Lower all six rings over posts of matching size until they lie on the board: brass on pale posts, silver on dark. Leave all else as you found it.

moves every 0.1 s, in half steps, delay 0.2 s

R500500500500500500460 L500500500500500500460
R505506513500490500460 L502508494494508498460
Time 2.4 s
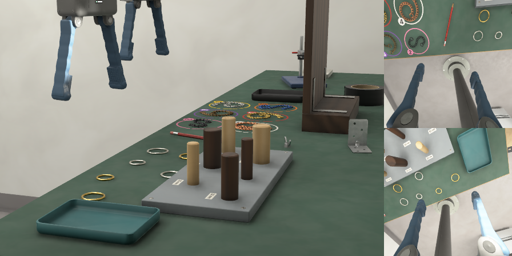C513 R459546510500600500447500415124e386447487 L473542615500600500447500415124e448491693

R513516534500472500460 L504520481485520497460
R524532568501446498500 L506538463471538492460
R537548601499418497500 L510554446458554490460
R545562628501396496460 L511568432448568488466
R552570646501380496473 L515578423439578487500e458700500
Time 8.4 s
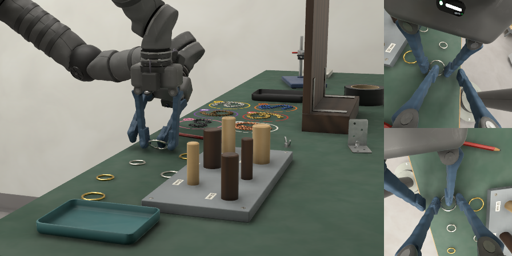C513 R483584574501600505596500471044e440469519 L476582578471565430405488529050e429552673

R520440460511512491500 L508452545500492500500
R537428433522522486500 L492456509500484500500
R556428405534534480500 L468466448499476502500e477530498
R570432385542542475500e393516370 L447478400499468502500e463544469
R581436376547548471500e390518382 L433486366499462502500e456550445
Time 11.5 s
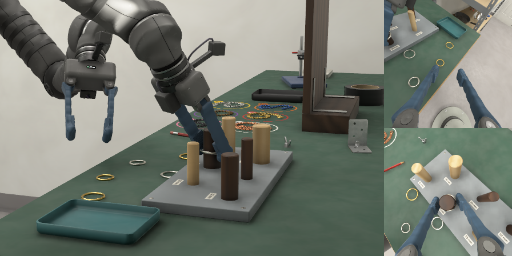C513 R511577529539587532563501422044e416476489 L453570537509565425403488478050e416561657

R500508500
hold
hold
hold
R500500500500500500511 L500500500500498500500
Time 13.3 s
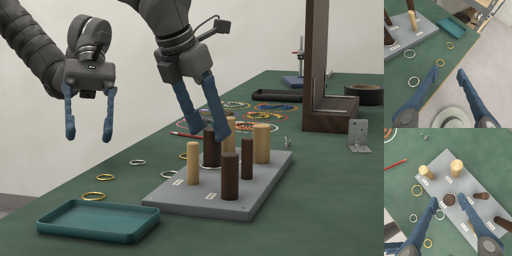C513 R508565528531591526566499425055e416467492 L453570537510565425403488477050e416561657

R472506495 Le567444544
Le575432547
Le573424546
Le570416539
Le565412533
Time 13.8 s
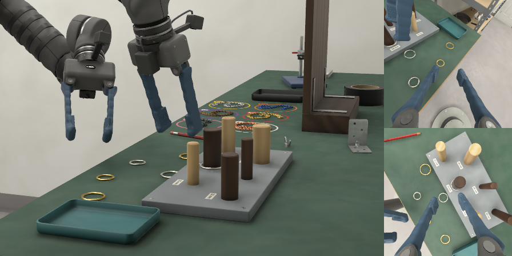C513 R495565525521595523579497439055e410466488 L453570537510565425403488477050e425554662

R467512492493486503500e489496495 L501504506501510503500e554422528
R416532478484464509500 L506510512502522501500e537440523
R367550467474444513500 L512518508502540501500e521462505
R342560461469432517500 L514526497500558500500e510474475
R350560474469432517500 L511528474499556502500e500478444
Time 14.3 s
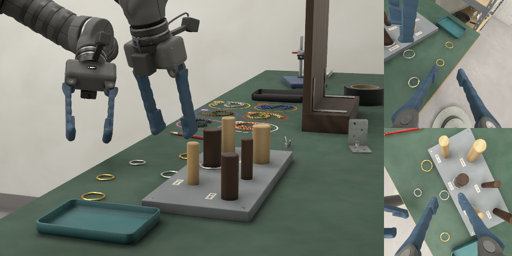C513 R491566524518596521583496444055e408465487 L453571537507565425403488480050e436539669

R372558499474440516500 L504524449497542501500e490484423
R410550525480456511500 L494516438
R448538544 L494512442
R478524543495488504500 L495508458
R494512530 L497506476500500500500
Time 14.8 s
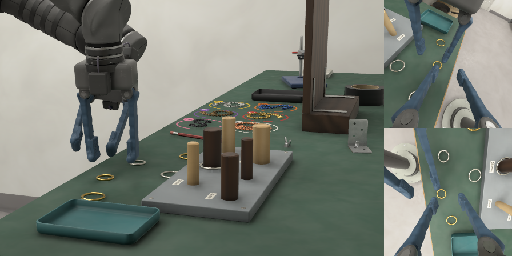C513 R466576521504600509598498480055e401467483 L455575534485565426401488509050e436535659

hold
hold
hold
hold
R500508500500500500489 L499508497
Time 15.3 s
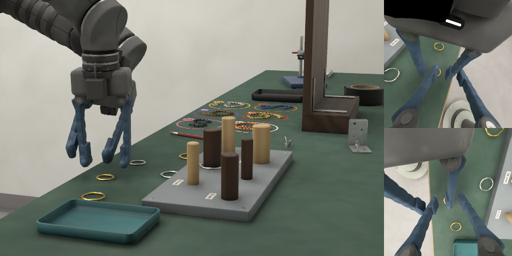C513 R462581527501600505599500488055e406465486 L454577527483565426401488512050e435534653

R500516500 L499516494
R500524500 L499526494
R501526498 L501530496
R501522498 L501528498
R501516498 L500520500
L501512503
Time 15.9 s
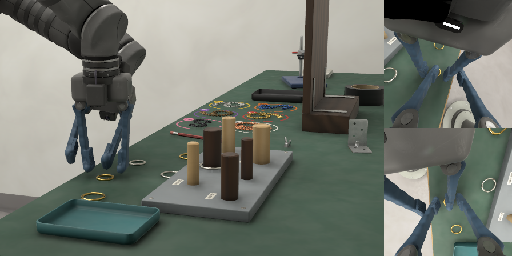C513 R462583527501600505599500488044e407466486 L454580526483565426401488512050e433536652

R500504500 L501506506
hold
L501506506
hold
hold
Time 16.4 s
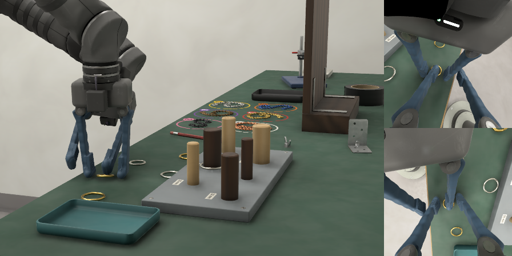C513 R462586527501600505599500488044e408467486 L454582526483565426401488512050e433537652

hold
hold
hold
R500500500500500500479
hold
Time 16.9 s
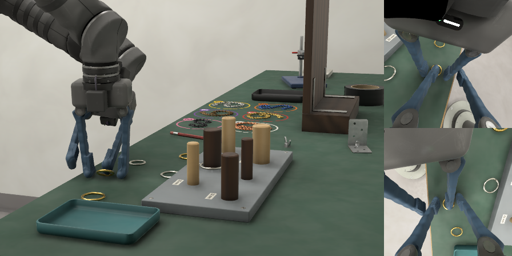C513 R462586527501600505599500488044e408467486 L454582527483565426401488512050e433537652

hold
hold
hold
hold
L501504503
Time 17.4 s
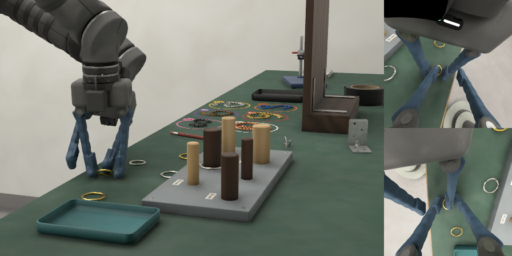C513 R462586527501600505599499488032e408467486 L454582527484565426401488512050e433537652

L500494510
R501496498 L502482521
R505478493502502501500 L505468545
R513456485504506498500 L509456565
R543434469515520493500 L510452573500498500500
R575422455526534487500 L509452567500494500500
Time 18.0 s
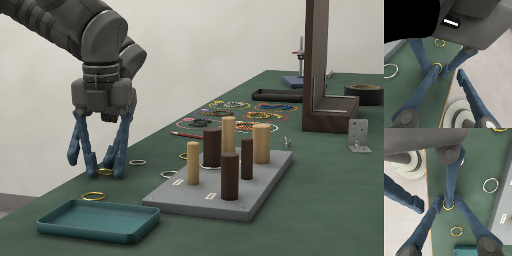C513 R462585526501600505599500488031e408467486 L454580529484565426401488511050e434537655

R608418439540550481500 L511448561500484500500
R628418431548558477500 L516444562500476500500e526466581
R639420426551562475500 L517438563499470502500
R642424425551562472500 L518438561499466502500
R629438429547558474500 L517442556499468502500
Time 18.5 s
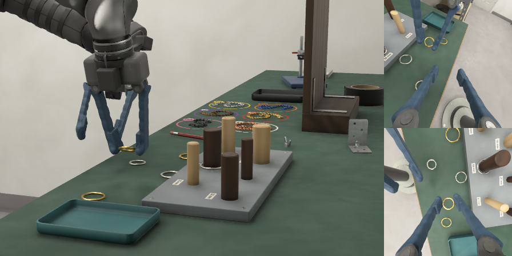C513 R476571518512597522594496466031e397471480 L456570542489565425401489504050e440533671

R614460438540552477500 L515448549500470500500
R581492454529538483500 L513458541500474500500
R548520473 L509466533500480500500
R522526486506512495500 L507478522500486500500
hold
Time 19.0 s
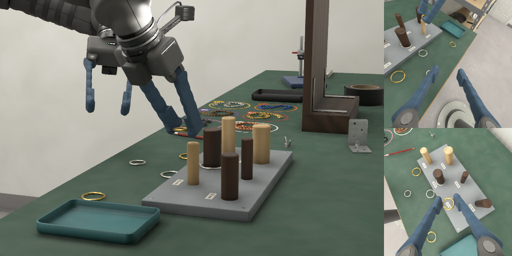C513 R500560505538583540574499433031e396479477 L460559553505565424402488483050e443526684

R503508499
hold
hold
hold
R499504502
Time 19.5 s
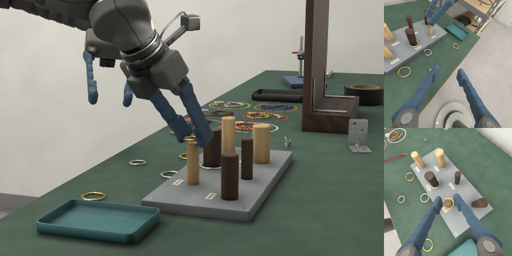C513 R503563503542581540571499429031e397481477 L461556556510565425403488477050e443525687

R501508503
R501514503
R501520503
R500528500499500502500
R500538500495500504500
R500548500489500509500
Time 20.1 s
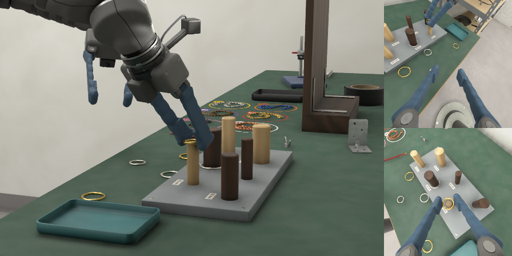C513 R503565504542581540571499429031e398481477 L461556556510565425403488477050e443525687

R500556500481500516500
R500556500478500521500
R501552498478500521500
R500542500480500518500
R498532499484500516500
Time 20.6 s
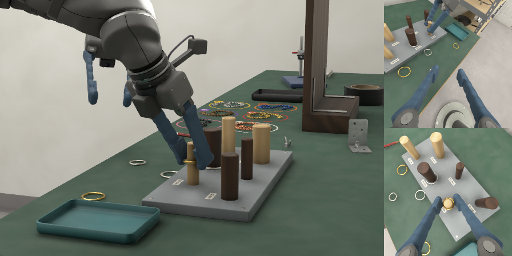C513 R503574504536587534571499430031e405480481 L461556556510565425403488477050e443525687

R500520500
hold
hold
hold
hold
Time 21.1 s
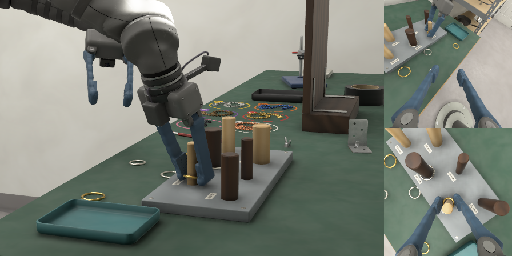C513 R503580504527593526571499430031e413477486 L461556556510565425403488477050e443525687

R500500500500500500513
hold
hold
hold
hold
hold
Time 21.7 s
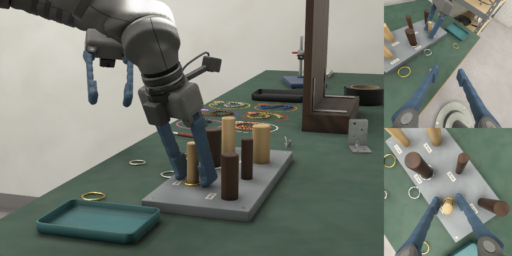C513 R503580504527593526571499430044e413477487 L461556556510565425403488477050e443525687

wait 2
R498478499 L505510506500508500500
R498454499 L511518512500516500500
R500414500 L516526519499522502500
R497388505499498502500 L518528520499526502500
R477394530492490504500e471434504 L522538525502534501500
R452422559487478508500e479428512 L527548531502542501500
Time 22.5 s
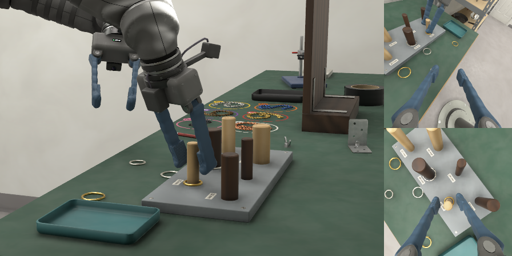C513 R503573503527593526571499430045e411475486 L462559558504565424402488485050e443526688

R426476592482468512500 L531556536500548500500
R410522608477460516500 L530558533500550500500
R401554619476458517500 L521550512498542499500
R398566622475456519500 L510542490498532499500
R401568621476456517500 L500536468498524499500
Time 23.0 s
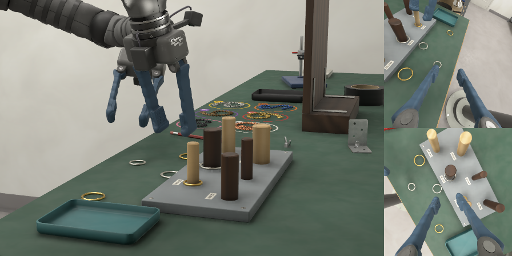C513 R492563517518596520582497443045e408462488 L468569563482566427402487513050e441530686

R410566620477460516500e569478569 L496532461500520500500
R430562615484466513500e570498563 L493526461
R456552606489476509500e566518553 L492518465
R482538590494486505500e557522544 L493510468
R497526571e544526531 L493508471
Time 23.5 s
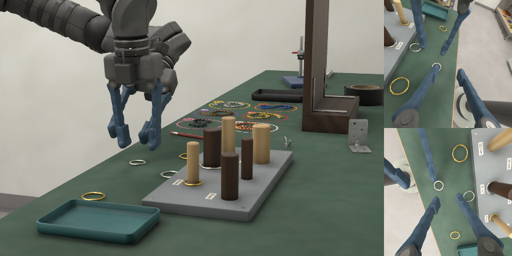C513 R475576541504600507594499467045e419455500 L468575558470565430405487529050e440533674

R504514544e527520517
R504508522 L496502488
hold
hold
hold
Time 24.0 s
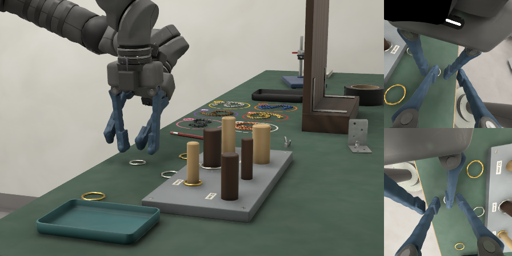C513 R474581552502600505596500471045e428459507 L467577554470565430405487529050e439533669

R502506501 L499508497
R502514501 L498518496
R500522500 L499528494
R500526500 L499532497
R500522500 L499528497
R500516500 L500520500
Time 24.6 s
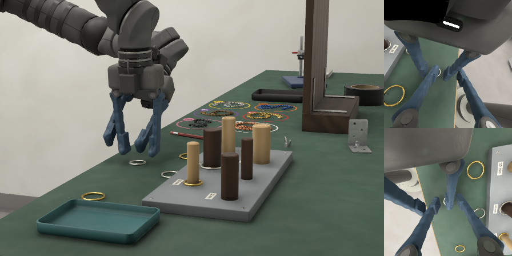C513 R474582552502600505596500471045e428460507 L466579553470565430405488529050e439534668

L501512503
R500504500 L501508506
hold
L501506506
hold
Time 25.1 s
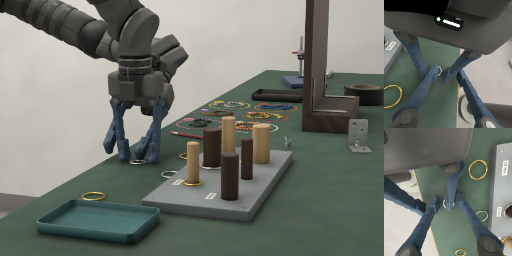C513 R474585552502600505596500471045e430462507 L466582553471565430405488529050e438535667

hold
hold
hold
hold
R500500500500500500479
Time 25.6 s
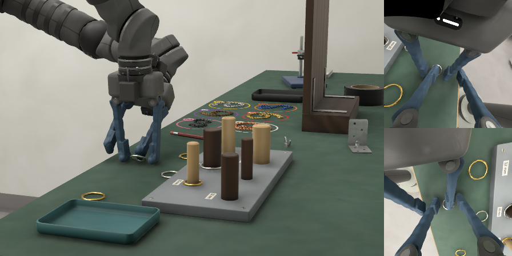C513 R474586552502600505596500471045e430462507 L466582553471565430405488529050e438536668

hold
hold
hold
hold
hold
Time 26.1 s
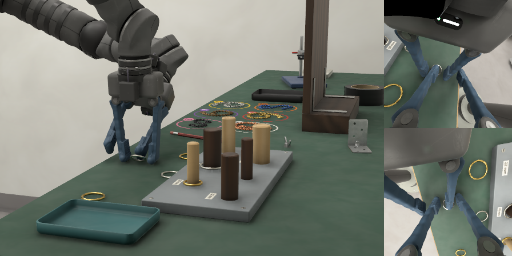C513 R474585552502600505596500471033e430462507 L466582553471565430405488529050e438536668

L503500507
L504490512
R500488500 L510476531
R499468497 L517460553
R505436489501502498500 L521452558500494500500
R515406479504508498500 L520450541500484500500
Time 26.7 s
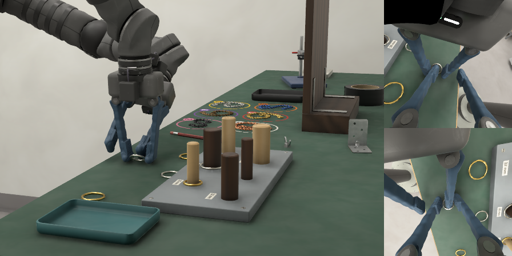C513 R474585552502600505596500471032e430462507 L467581554471565430405488528050e438535669

R541398458510524492500 L520452506500470500500
R578412437520542485500 L520454475500456500500
R610436415528558478500 L521458449500444500500e514466515
R628454404533566474500 L520458429500434500500e518456495
R635460396533570470500 L521456417500428500500
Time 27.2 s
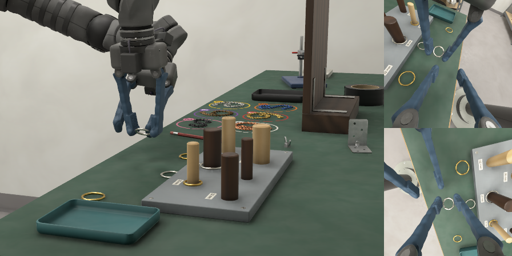C513 R479570547506599509592497462032e420456501 L471572561480566427402488516050e441532680

R639464394533572470500 L518456410497424501500
R638464392533572470500 L517456409497426501500
R637466393533572470500 L516460417496430499500
R627474401530568470500 L515462425497436498500
R612488412527560472500 L514468437498444499500
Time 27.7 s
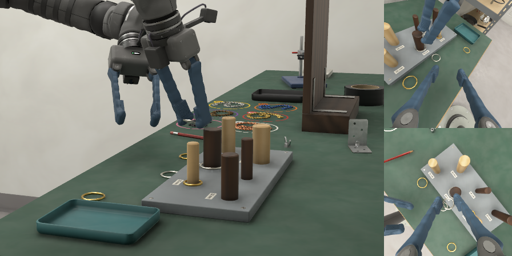C513 R505561527531592522565496424032e413465491 L475564545515566427406488470050e444523674

R586510433519546479500 L515472447498452499500
R554528457512530486500 L512478458498460499500
R529534479 L507484469498470499500
R512526494
hold
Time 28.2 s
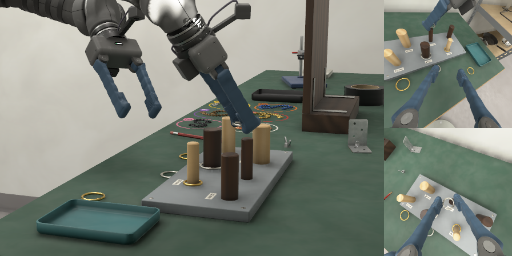C513 R525560511553582521533504406032e415472489 L477558533541565436423487438050e442520658

L501498498
hold
hold
R500504500
R501508498 L500500500
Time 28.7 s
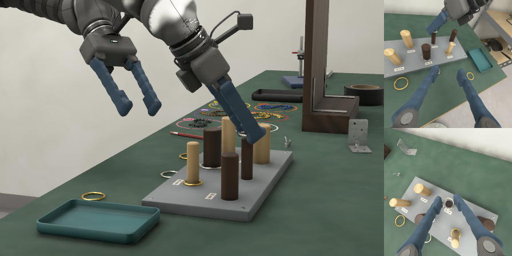C513 R526563510555581520530504405032e416474489 L478557531546565439428487432050e440520653

R501516498
R501522498
R500530500
R500538500501500503500
R500548500499500509500
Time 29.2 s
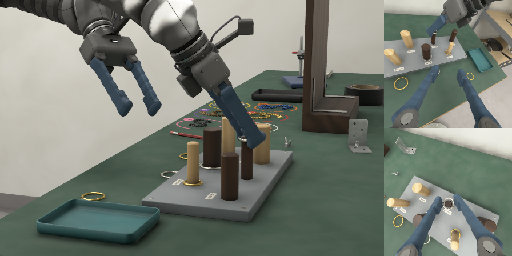C513 R526566510555581520530504405032e416475489 L478557531546565439428487432050e440520653

R497554501496500517500
R499554502494500520500e547506537
R499550502491500520500e553494549
R500542500493500517500e551486553
R501530498495502514500e545486548
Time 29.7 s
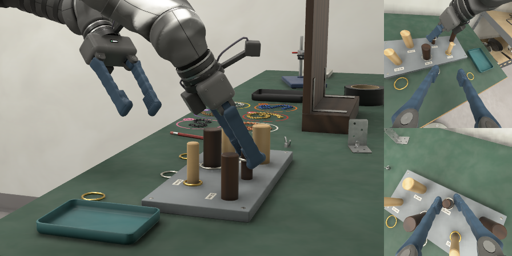C513 R526575510548586519530504405032e421478492 L478557531546565439428487432050e440520653

R501518498e529488535
Re516492519
R500504500499500502500
R500500500
hold
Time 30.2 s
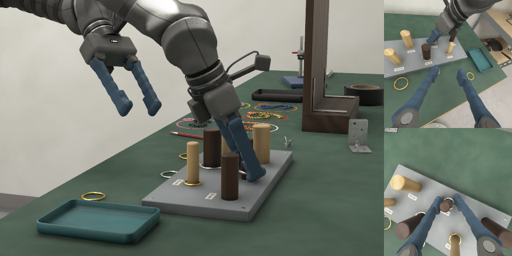C513 R526580510542589517529504404032e429476500 L478557531546565439428487432050e440520653

hold
R500500500500500500519
hold
hold
hold
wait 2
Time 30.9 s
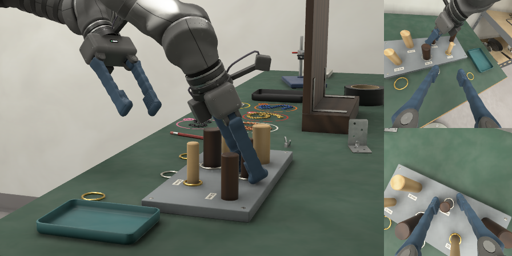C513 R526580510541590516529504404051e429476500 L478557531546565439428487432050e440520653

R500480500
R498454499500498500500e482482487
R496412502500492500500e469464481
R488386506497480501500
R469394520492446504500
R447422531490410508500
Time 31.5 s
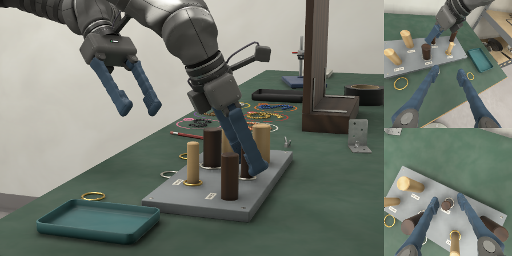C513 R526574510541590517530504405051e427474499 L478557531546565439428487432050e440520653

R432458538486382510500
R423484541486368510500
R419498543484362509500
R417504542485360507500e523516516
R418506541483360503500e522502520
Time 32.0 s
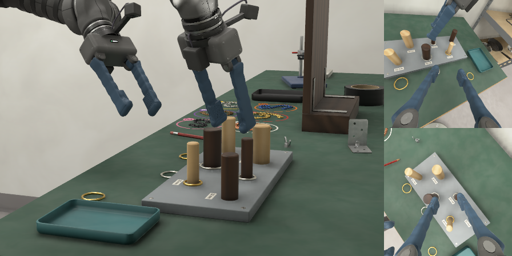C513 R517560516525593528575500434051e422473494 L478557531546565439428487432050e440520653

R420506542483360500500 L500502500
R421508540485362497500 L499516497500504500500
R422510539485362494500 L497534493500510500500
R424528535486366493500 L498560489500520500500
R431548533486374493500e505494506 L497580486500526500500
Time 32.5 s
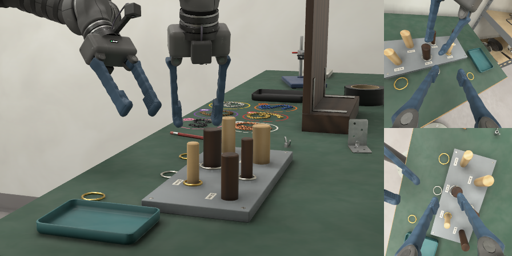C513 R501561524496596526598498522051e425474497 L478557531546565439427487432050e440520653

R450574524489408495500e514500515 L505586482500526500500
R468592514494444498500e522510518 L512580479500522500500
R485588507e525516520 L518564478500516500500
R494574501500490500500e522512520 L523544482
R500546500e516502516 L518526488
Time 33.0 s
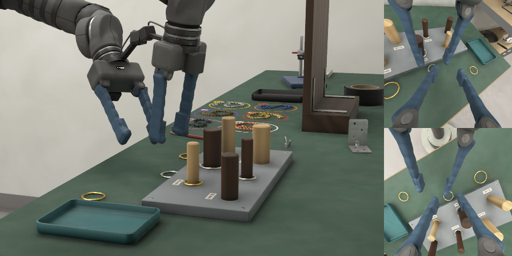C513 R490570530486598510556500583051e426474498 L478571528536565433418488444050e438525653

R500524500
hold
hold
hold
hold
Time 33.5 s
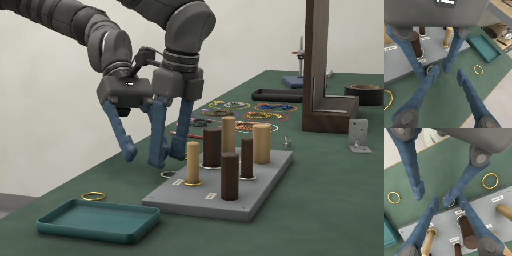C513 R489580530485598509552500585051e429475501 L481576525533565432416488447050e437527650

R500508500 L504510498
R500516500e506498509 L505518496
R500526500e511496515 L505528496
R500526500e515492520 L504532498
R500522500e513494516 L500528500
R498516499e509496511 L500522500
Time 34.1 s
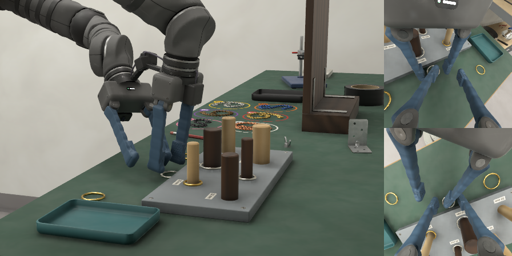C513 R489583530485598509553500585051e430475502 L482579525533565432416488447050e436527649

L496512502
L493508503
hold
hold
hold
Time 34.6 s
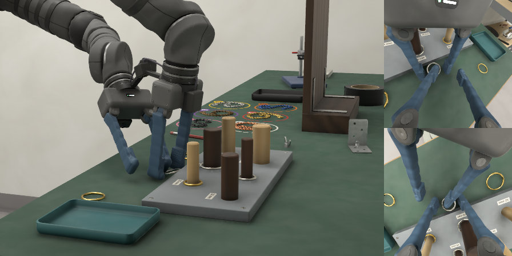C513 R489585530485598509553500585051e432474504 L482582525534565432416488447050e435529648

hold
hold
hold
R503498499
R503496499
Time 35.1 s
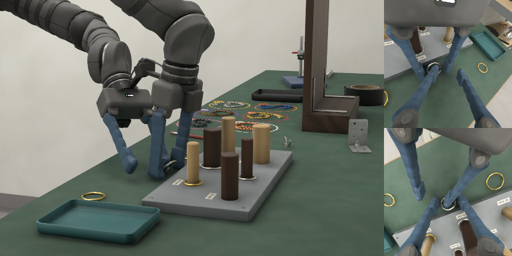C513 R489585530485598509553500585051e432474504 L481582525534565432416488447050e435529649

R503494499
hold
R500498500
hold
hold
R500500500500500500479
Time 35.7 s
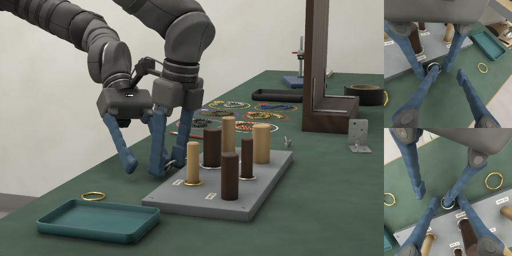C513 R489584530485598509553500585051e432474504 L481582525534565432416488447050e435529649

hold
hold
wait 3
L496500502
L491490506
R501488498 L474476516
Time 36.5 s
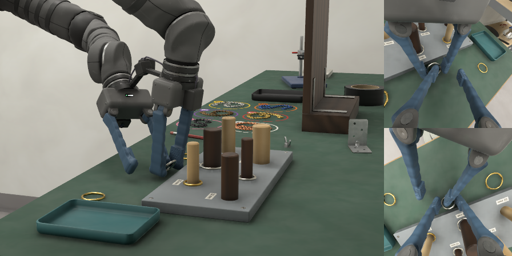C513 R489584530485598509553500585038e432474504 L481582525534565432416489447050e435529649

R503466499 L453460529
R506430495500504500500 L448456540
R510392490503512502500 L462464541
R517382475508532506500 L480474542
R527398458516562509500e469488471 L494480540
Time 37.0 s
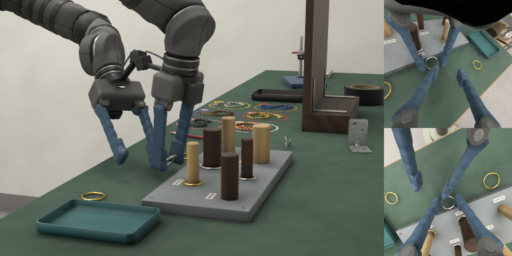C513 R489580530486599509553500585038e431472504 L476577528534565432416488447050e437529655

R534430443524588512500e472516463 L509484543
R539458437527602514500e471550451 L526488550
R539476432530608513500e465570442 L542494558
R538484431530610513500e456574438 L552496563
R539488430530612509500e446560438 L555498565
